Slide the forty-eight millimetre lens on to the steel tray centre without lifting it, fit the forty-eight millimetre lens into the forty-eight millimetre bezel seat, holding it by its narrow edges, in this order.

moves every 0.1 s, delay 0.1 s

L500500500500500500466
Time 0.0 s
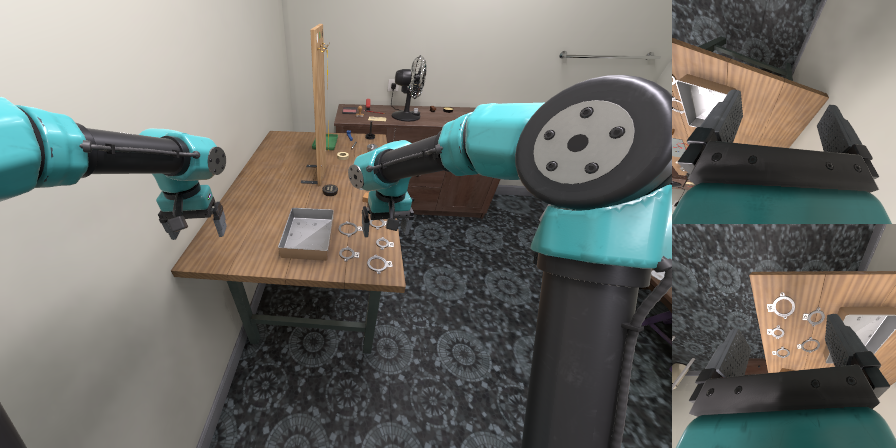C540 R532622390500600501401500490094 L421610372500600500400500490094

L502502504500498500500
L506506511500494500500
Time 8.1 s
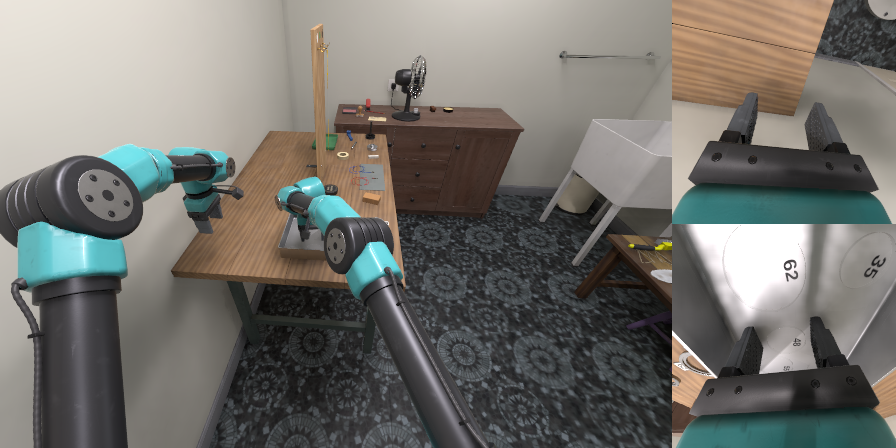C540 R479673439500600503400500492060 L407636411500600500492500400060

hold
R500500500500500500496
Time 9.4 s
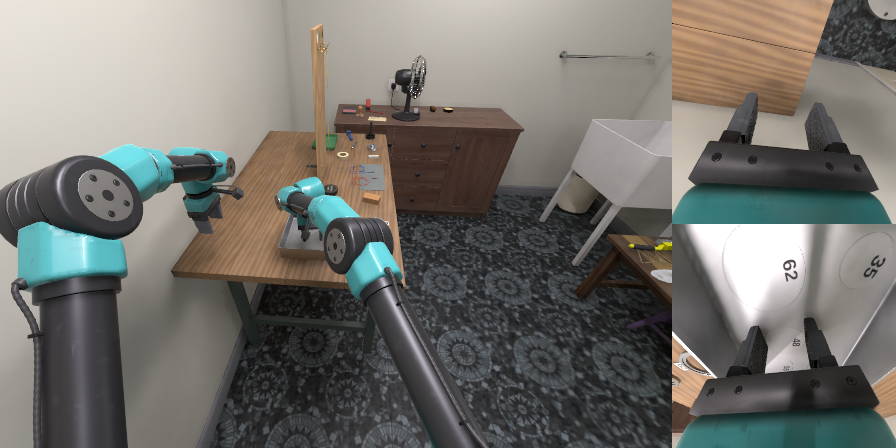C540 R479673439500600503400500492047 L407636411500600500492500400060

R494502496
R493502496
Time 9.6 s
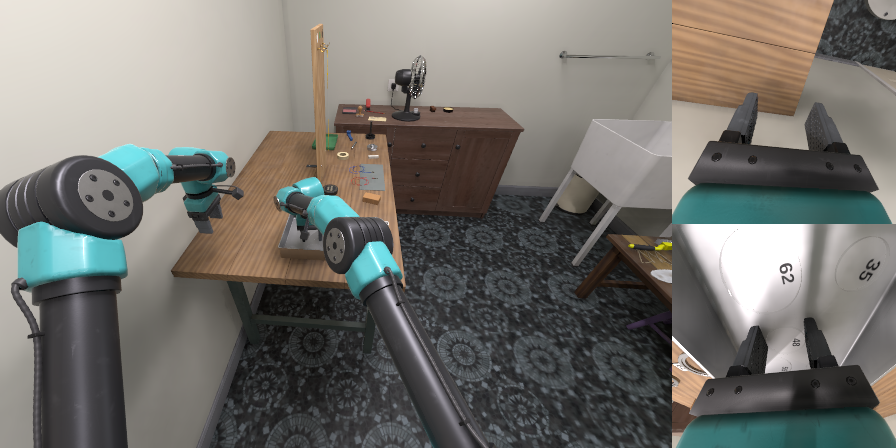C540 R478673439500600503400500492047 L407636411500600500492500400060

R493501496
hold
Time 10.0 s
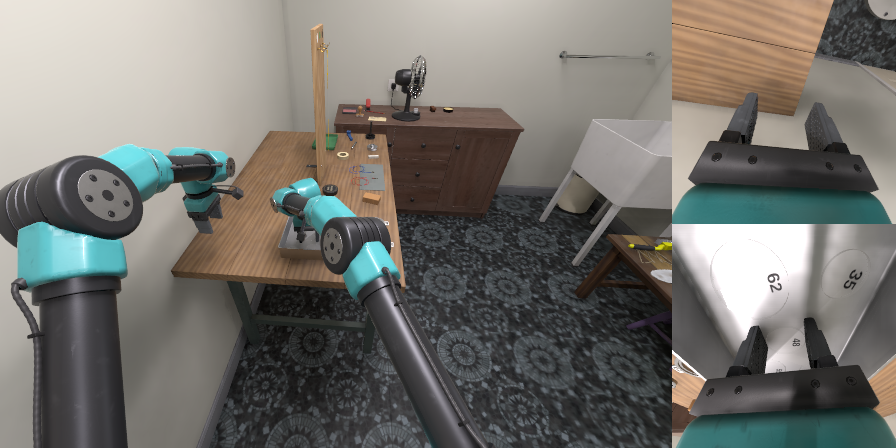C540 R476673437500600503400500492047 L407636411500600500492500400060

hold
hold
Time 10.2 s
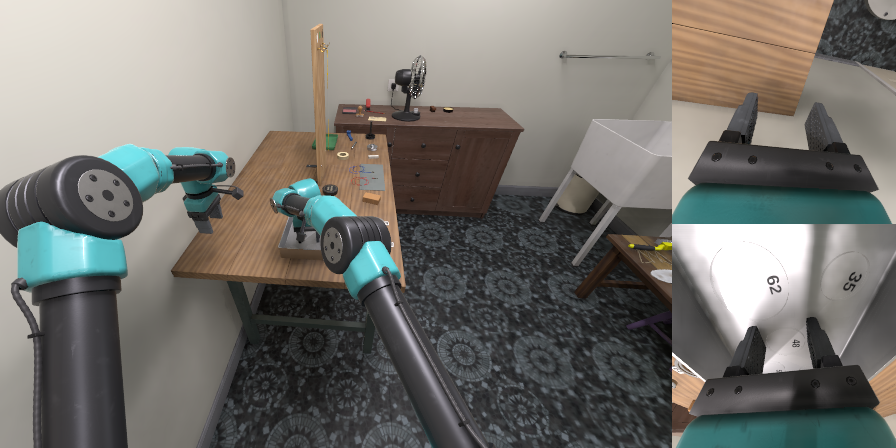C540 R476673437500600503400500492052 L407636411500600500492500400060

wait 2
R500499500
hold
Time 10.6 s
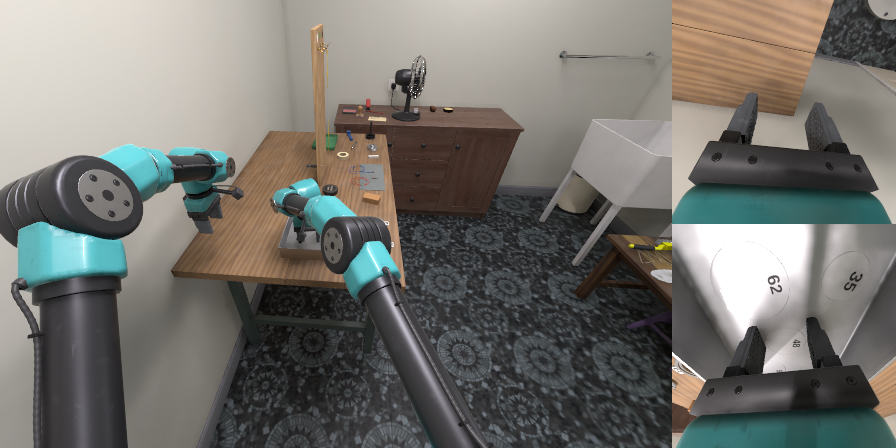C540 R476673437500600503400500492052 L407636411500600500492500400060

R500499500
hold
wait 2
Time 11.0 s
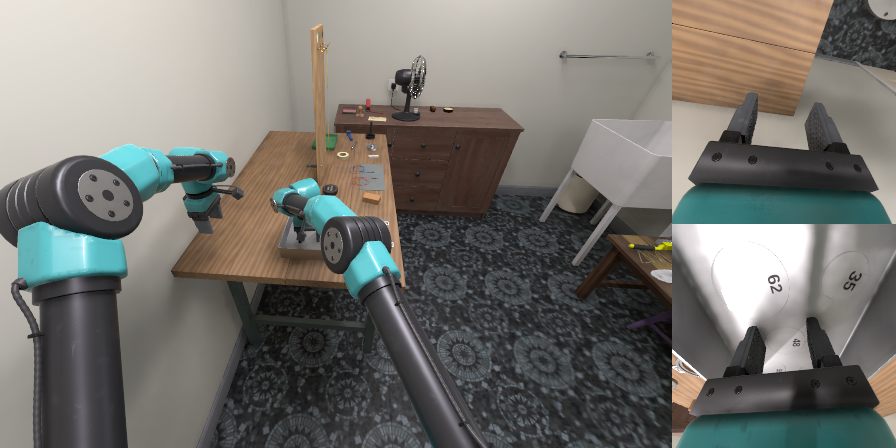C540 R476673437500600503400500492052 L407636411500600500492500400060

R500500500500500500496
hold
hold
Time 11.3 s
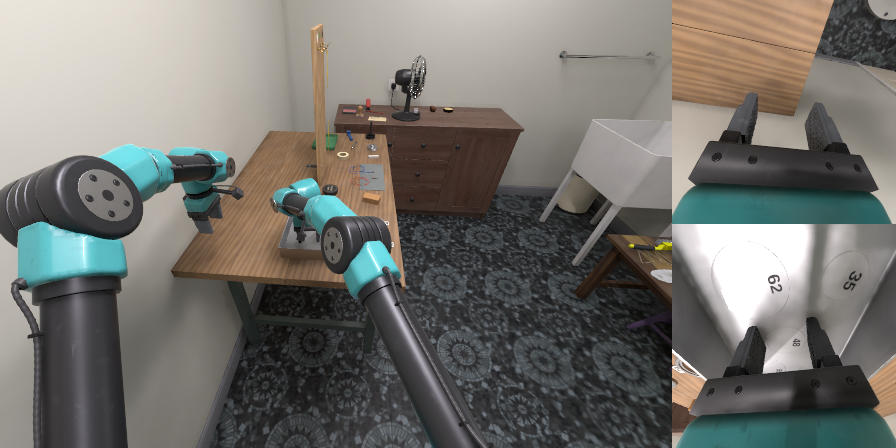C540 R476673437500600503400500492052 L407636411500600500492500400060

R500500500500500500496
hold
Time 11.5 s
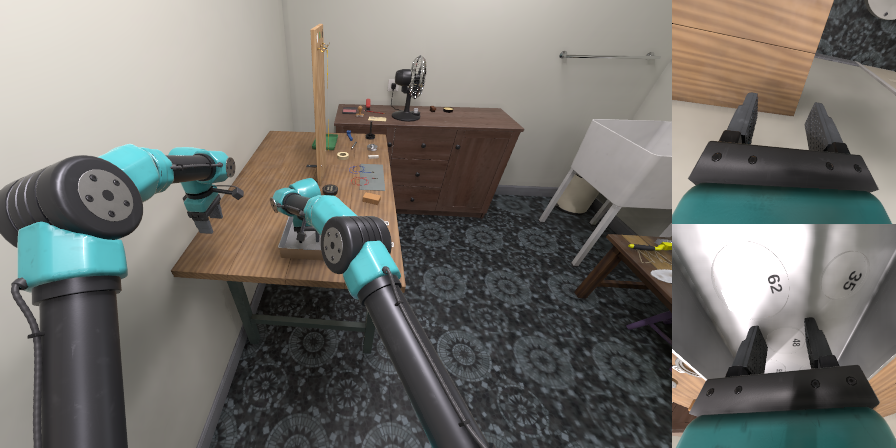C540 R476673437500600503400500492048 L407636411500600500492500400060

R500500500500500500496
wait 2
R500493500
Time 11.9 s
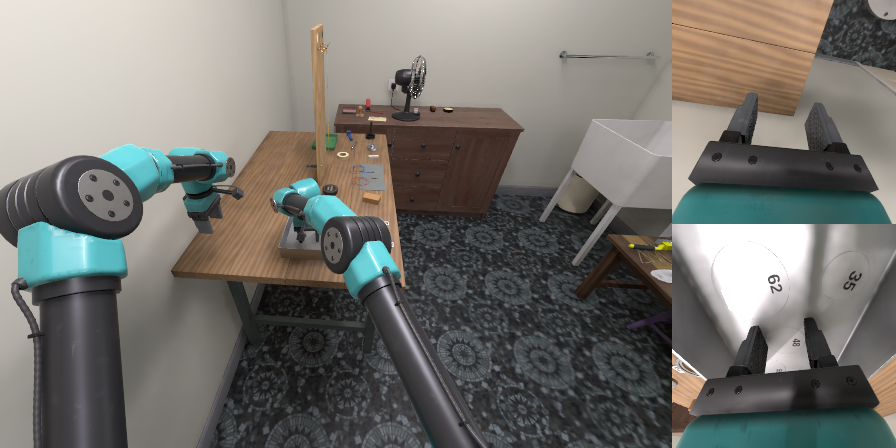C540 R476673437500600503400500492047 L407636411500600500492500400060

R500485500
R501475501
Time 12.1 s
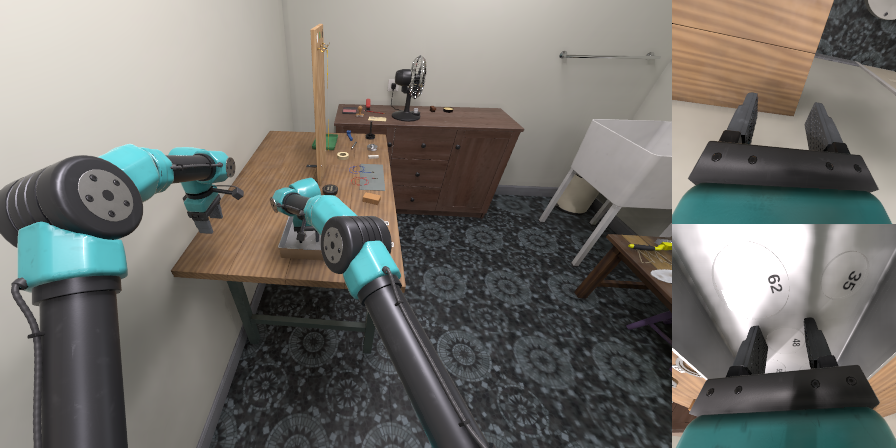C540 R476672437500600503400500492047 L407636411500600500492500400060

R505468502
R516466506
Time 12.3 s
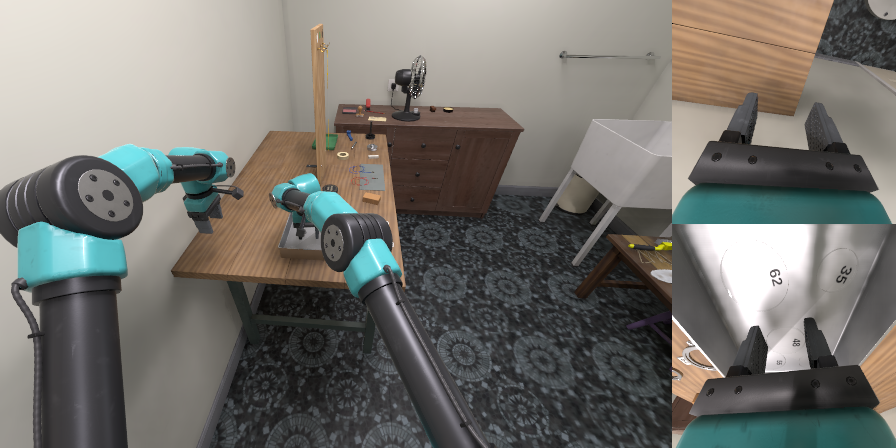C540 R476667437500600503400500492047 L407636411500600500492500400060

R528471509501500500500
R539481513
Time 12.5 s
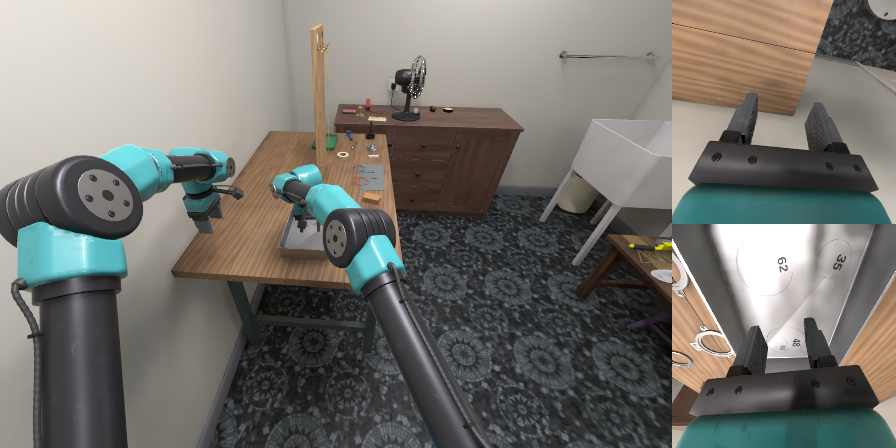C540 R479659438500600504400500492047 L407636411500600500492500400060

R544492515501500500500
R547500515501500500500
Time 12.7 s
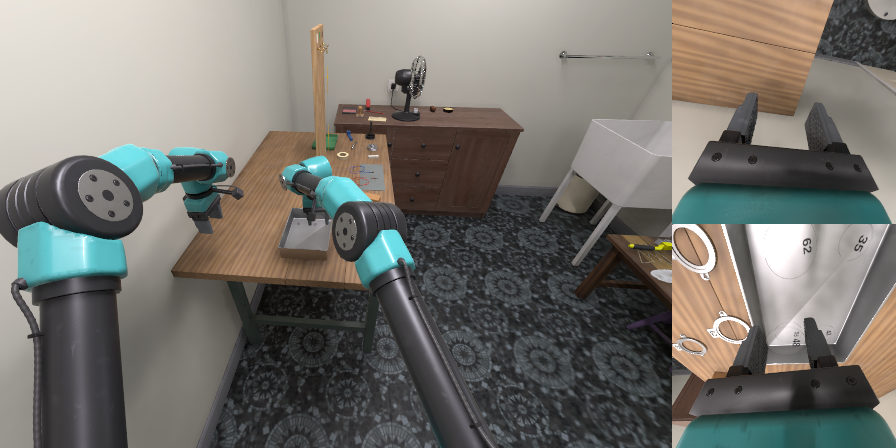C540 R487654441500600505400500492047 L407636411500600500492500400060

R547499515502500500500
R547500515502500500500
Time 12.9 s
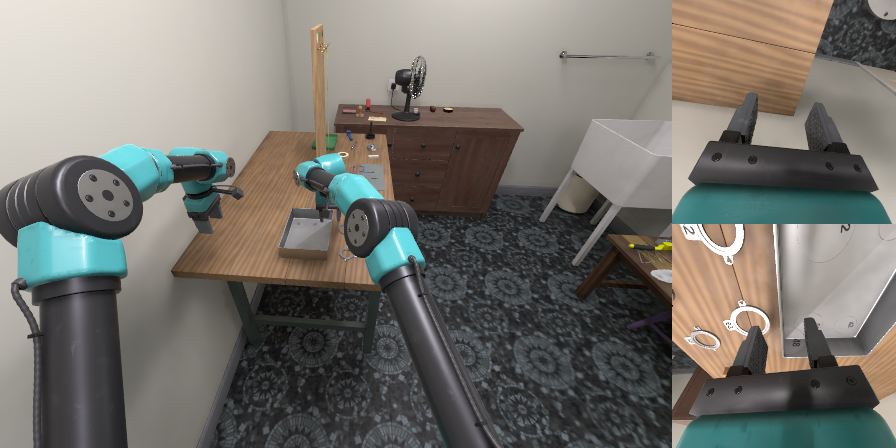C540 R497654444500600505400500492047 L407636411500600500492500400060

R547500515502500500500
R547500515502500500500
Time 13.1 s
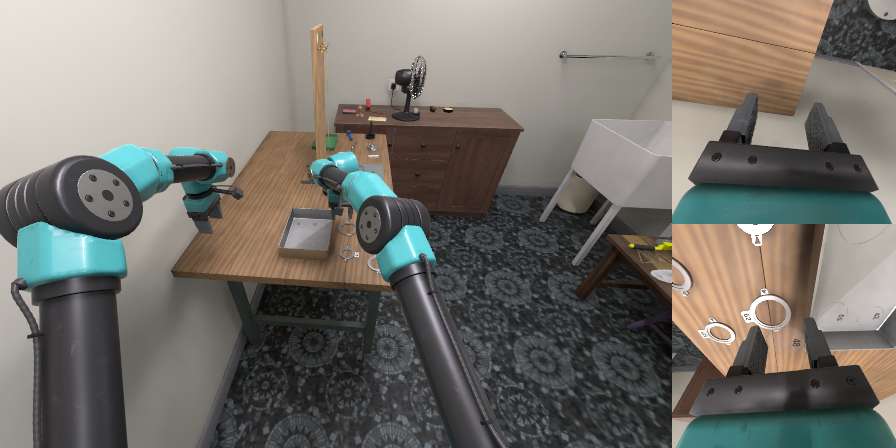C540 R507654448500600507400500492047 L407636411500600500492500400060

R546500516
R546503516501500500500
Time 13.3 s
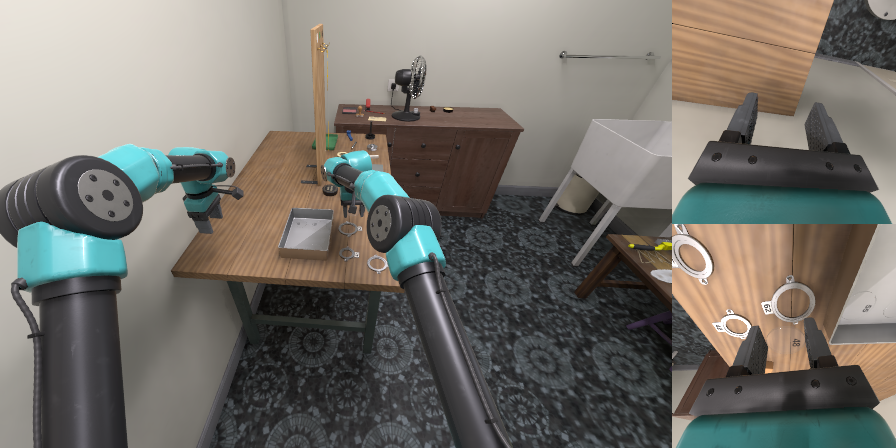C540 R518654451500600508400500492047 L407636411500600500492500400060

R543508514502500500500
R534517511502500500500
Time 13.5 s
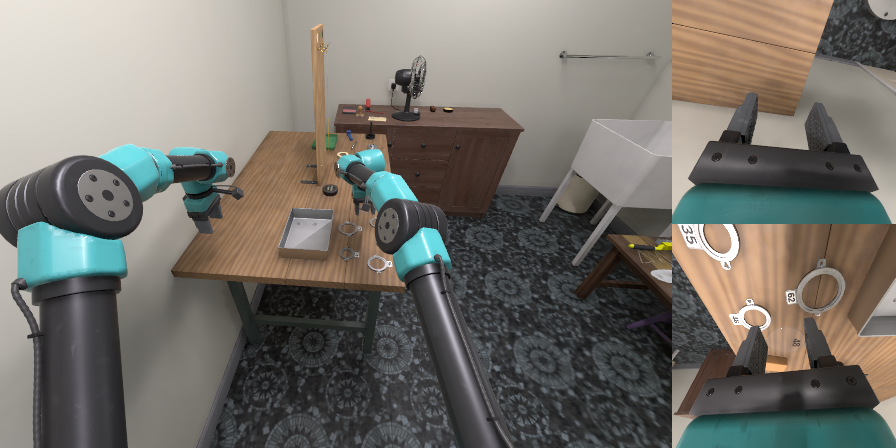C540 R528654455499600509400500492047 L407636411500600500492500400060

R525524508
R513525504501500500500
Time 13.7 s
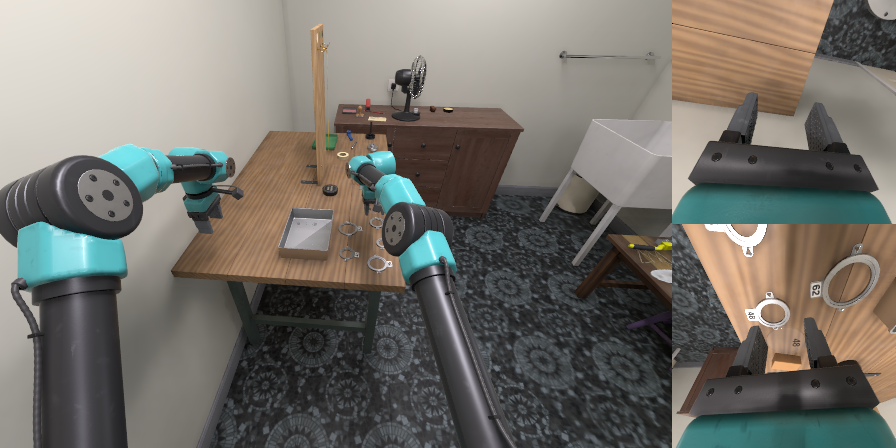C540 R536658457499599510400500492047 L407636411500600500492500400060

R505520502
R501512501
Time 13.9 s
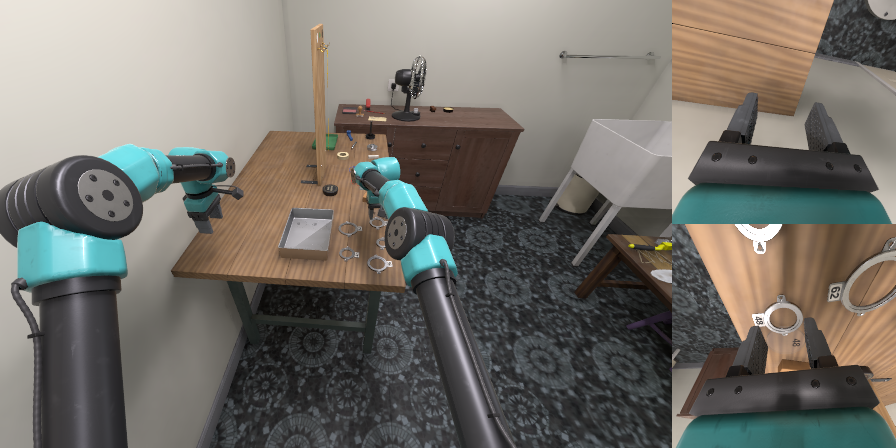C540 R540664458499599510400500492047 L407636411500600500492500400060

R500507500
hold
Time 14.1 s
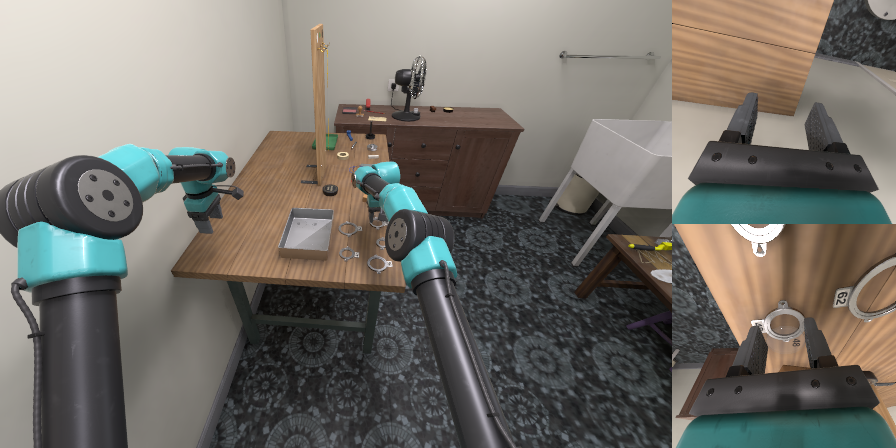C540 R540667459499599511400500492047 L407636411500600500492500400060

hold
hold
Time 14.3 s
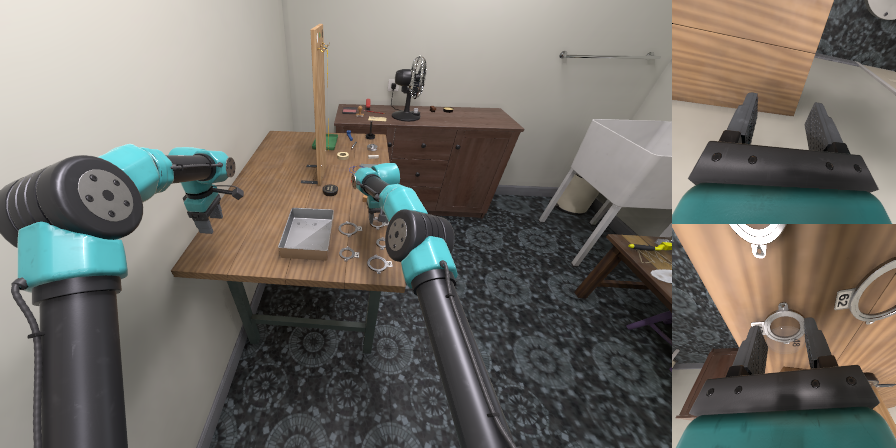C540 R540667459499599511400500492047 L407636411500600500492500400060

R500505501
R500510501
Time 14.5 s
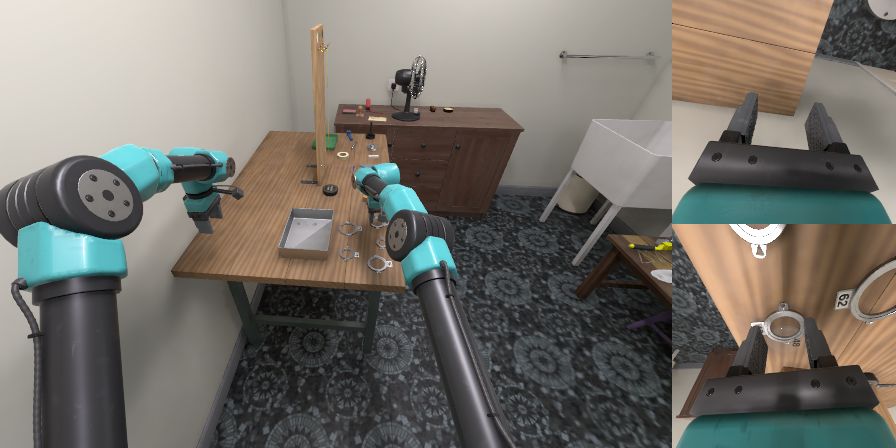C540 R540667459499599511400500492047 L407636411500600500492500400060

R500511500
R500507500
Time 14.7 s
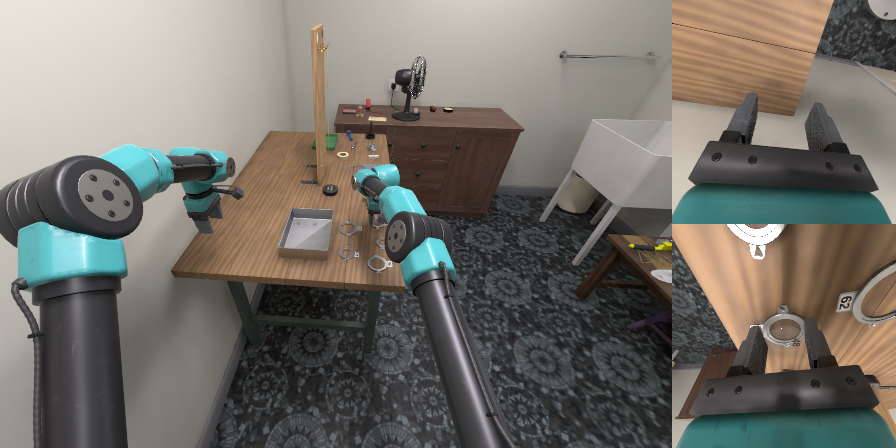C540 R540670459499599511400500492047 L407636411500600500492500400060

R500505500
R500503500
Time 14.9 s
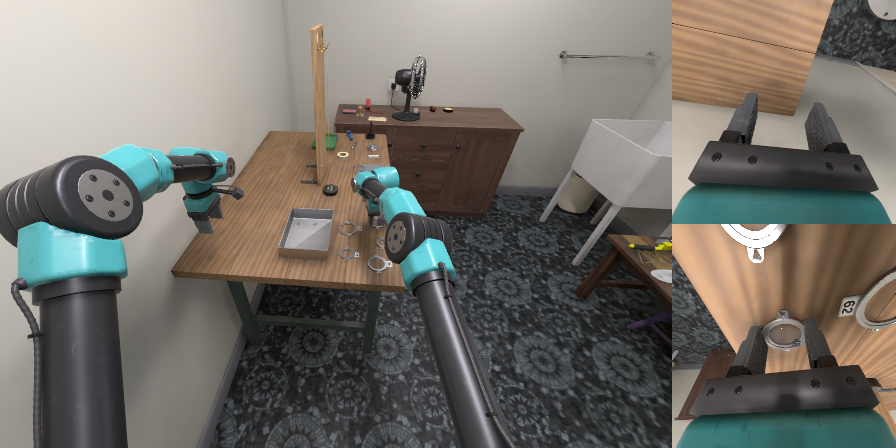C540 R540671459499599511400500492047 L407636411500600500492500400060

R500501499
R500500498
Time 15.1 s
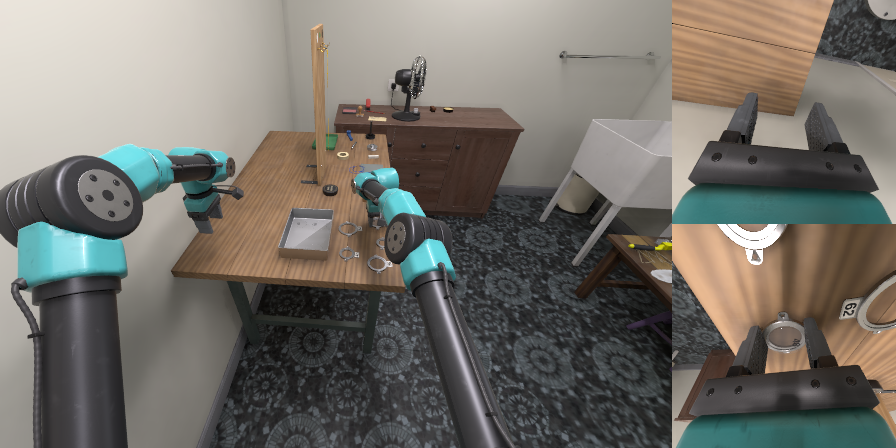C540 R540672459499599511400500492047 L407636411500600500492500400060

R500500497
R500500497
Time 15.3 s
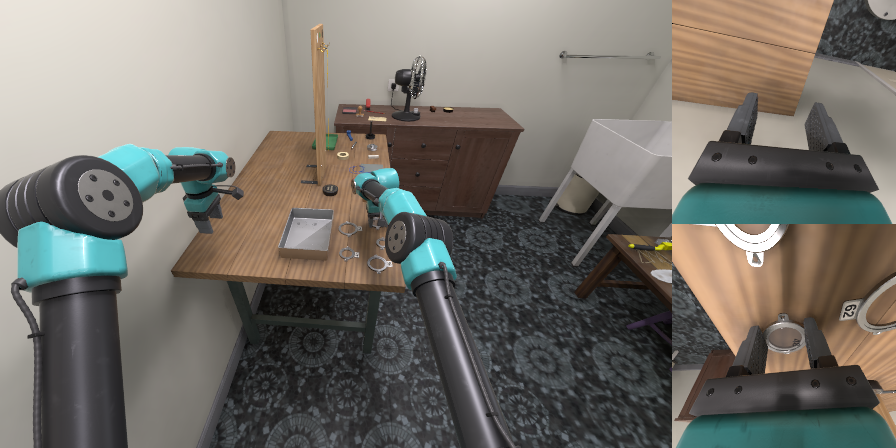C540 R540672458499599511400500492047 L407636411500600500492500400060

R500501497498500500500
R500501498496500500500
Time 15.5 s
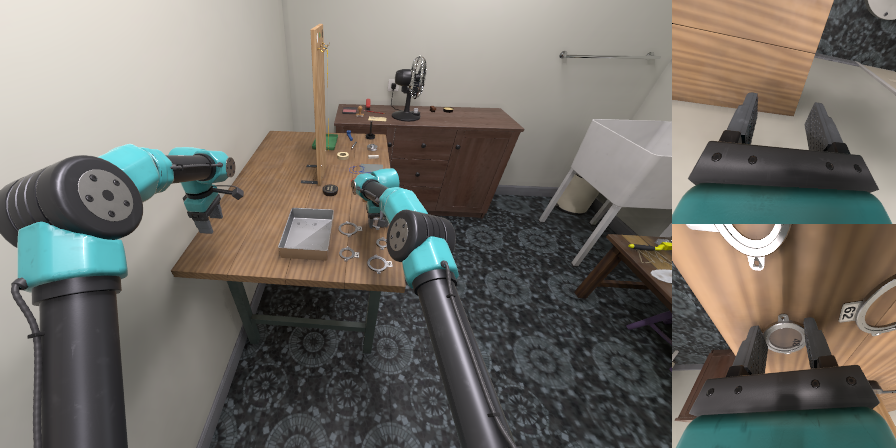C540 R540672458499599511400500492047 L407636411500600500492500400060

R500501500495500500500
R500502500495500500500
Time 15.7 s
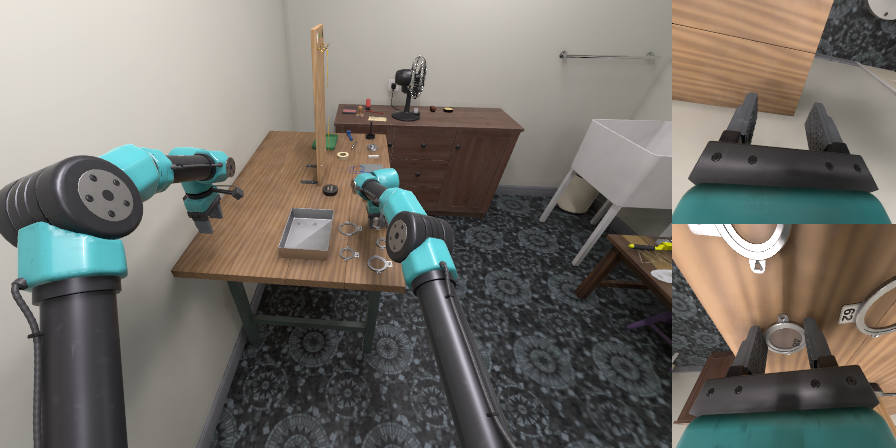C540 R540672457499600508400500492047 L407636411500600500492500400060

hold
hold
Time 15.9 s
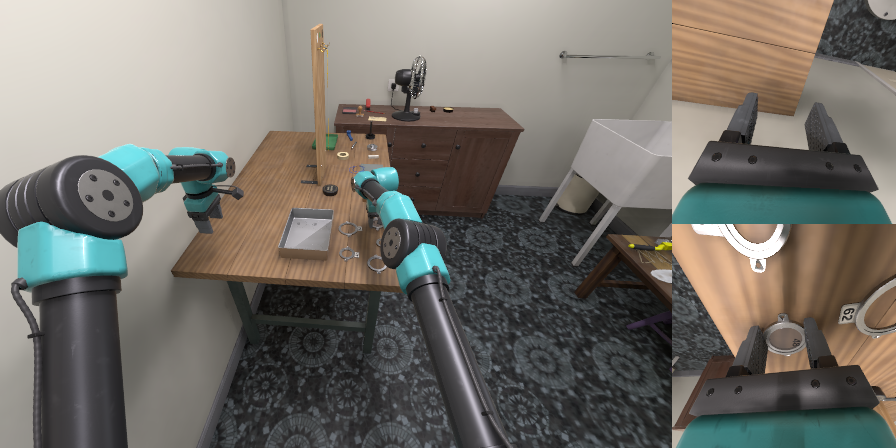C540 R540672457499600504400500492047 L407636411500600500492500400060

hold
R500501500
R500500500500500500513
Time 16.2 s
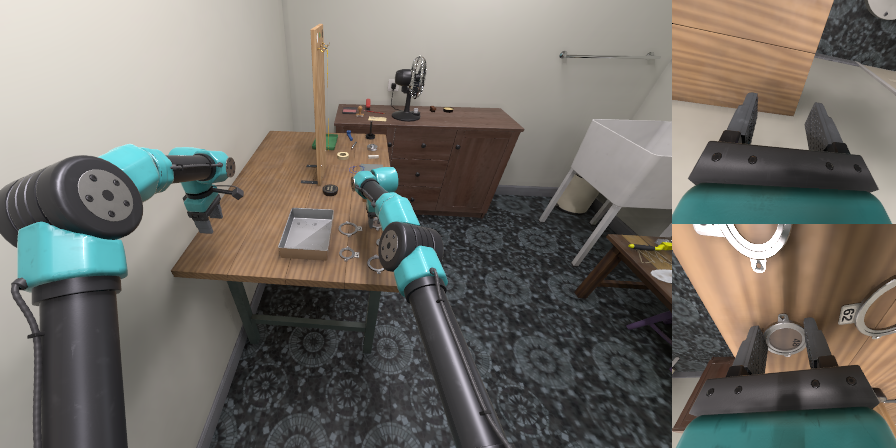C540 R540672457500600504400500492047 L407636411500600500492500400060

hold
hold
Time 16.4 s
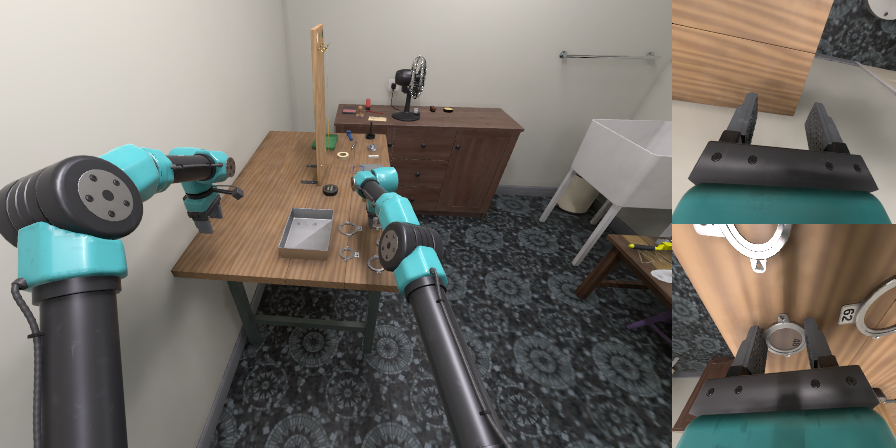C540 R540672457500600504400500492052 L407636411500600500492500400060

hold
R500498500
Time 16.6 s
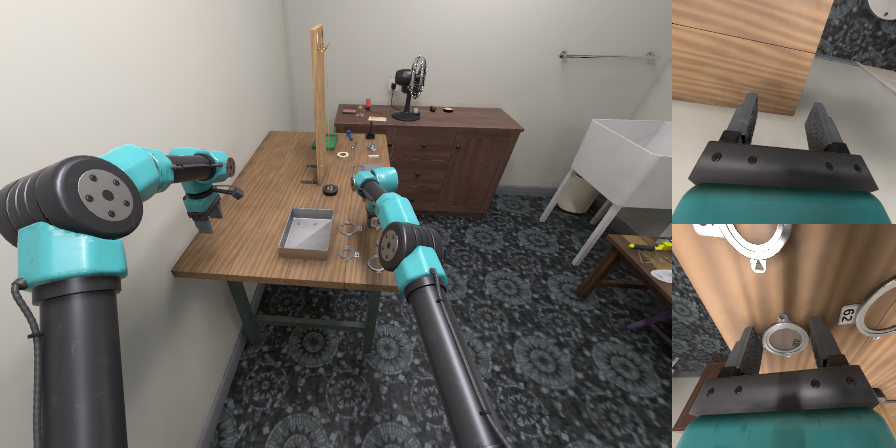C540 R540672457500600504400500492060 L407636411500600500492500400060

R500493500
R500485500
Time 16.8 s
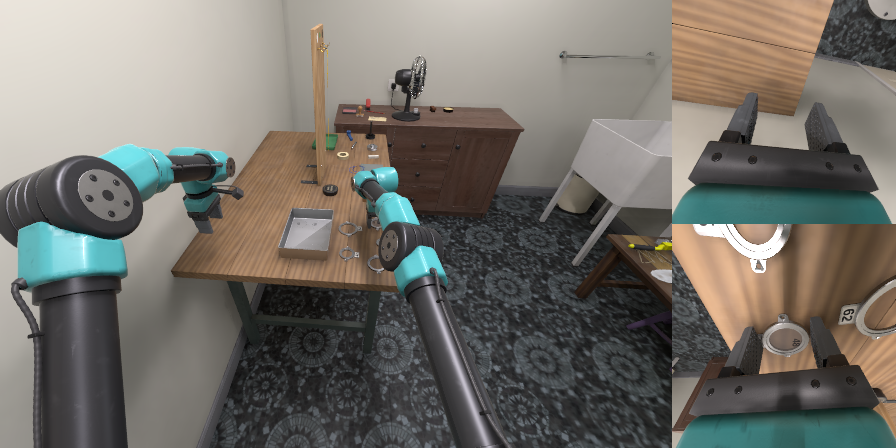C540 R540672457500600504400500492060 L407636411500600500492500400060

R501474498
R500467496
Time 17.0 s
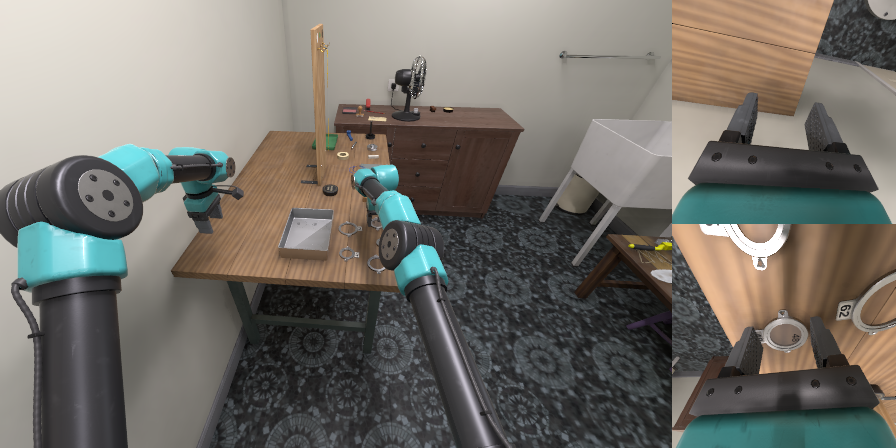C540 R540669457500600504400500492060 L407636411500600500492500400060

R500466496
R500470496
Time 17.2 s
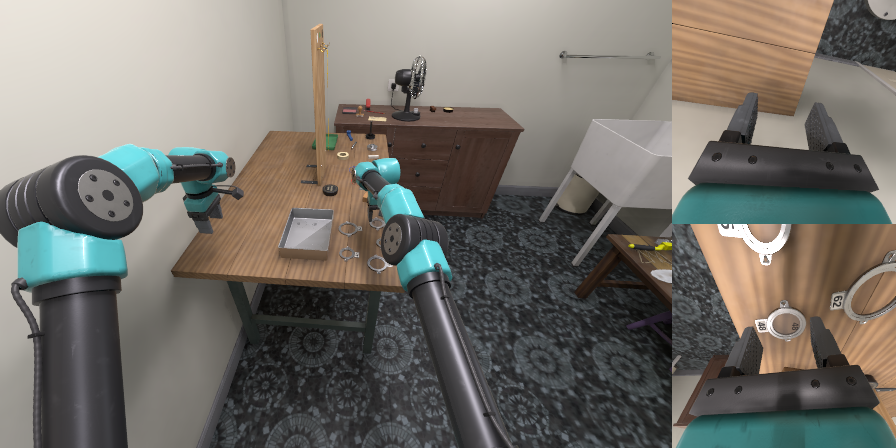C540 R540662456500600504400500492060 L407636411500600500492500400060

R501477497
R500485498
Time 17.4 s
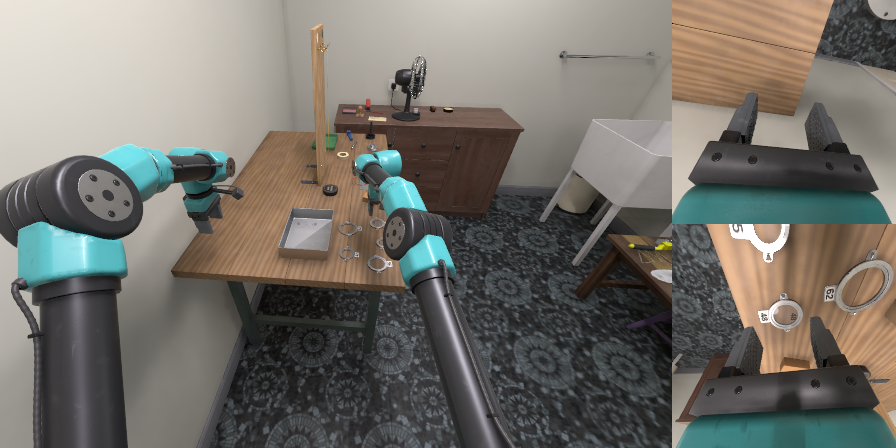C540 R540655455500600504400500492060 L407636411500600500492500400060

hold
R500498499
